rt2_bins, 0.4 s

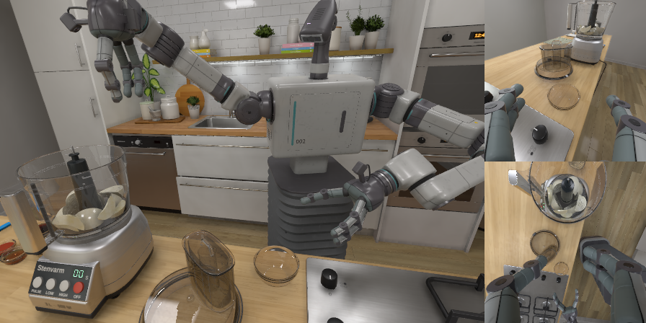R 449 -523 1354, -1 -1 -100, -100 4 1, 55, tips 0 -36 145, 12 35 147, -12 35 146. L 481 -132 1063, 16 -91 -37, -98 -17 0, 126, tips 0 72 146, 12 -71 146, -12 -70 147. Camera 937 -325 1391, -93 4 -37, 5 100 -4

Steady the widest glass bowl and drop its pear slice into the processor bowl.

0 128 130 129 128 128 128 143 128 128 128 128 128 128 128 128 128 128 129 132 128 128 128 0 128 128 128 128 128 128 128 128 128
